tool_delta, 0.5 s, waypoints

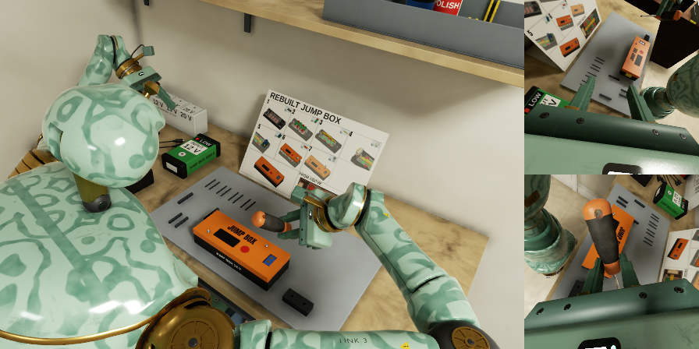R 81 600 587, -57 71 41, 6 -47 88, 26. L -243 509 934, 69 63 -34, -40 -6 -92, 54. Base. Camera 804, 3 61 79, 100 -5 0

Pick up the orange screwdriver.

R550548559472554559490 L598563571513463444500 B500500500
